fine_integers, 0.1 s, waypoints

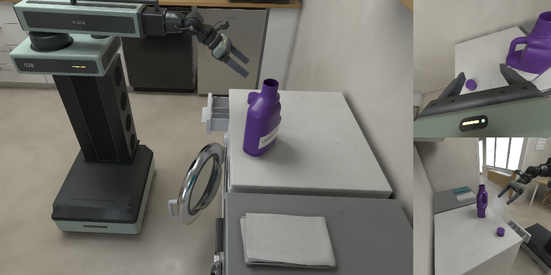R 107 775 1080, 7 78 -62, 100 -8 1, 95. Camera 1145 663 1656, -73 -3 -68, -4 100 1
10697,77471,108036,-17522,-16282,-8614,9530

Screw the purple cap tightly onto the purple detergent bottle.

3107,77139,106836,-16993,-17434,-7663,9530
